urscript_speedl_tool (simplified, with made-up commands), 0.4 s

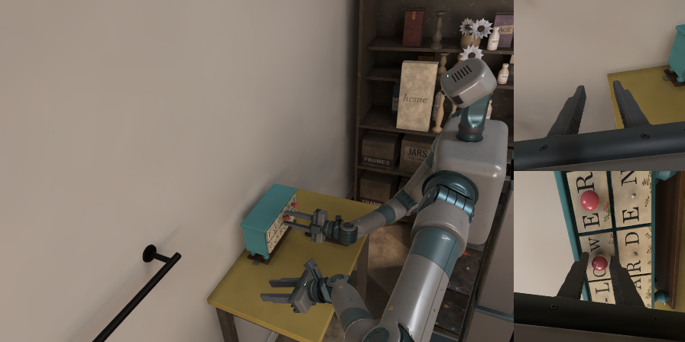R 14 1050 1266, -88 0 48, -14 96 -25, 37. L -67 969 823, -79 43 44, 49 0 87, 48. Base. Camera 1199, -6 53 84, 99 11 0

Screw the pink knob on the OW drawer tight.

right: speedl(in_tool([0.000, 0.000, 0.000, -0.01, 0.00, -2.21]), a=5)
right: rq_move(182)
left: speedl(in_tool([0.000, 0.000, 0.000, 0.00, 0.00, 0.00]), a=5)
left: rq_move(159)
set_base([0.000, 0.000, 0.000])
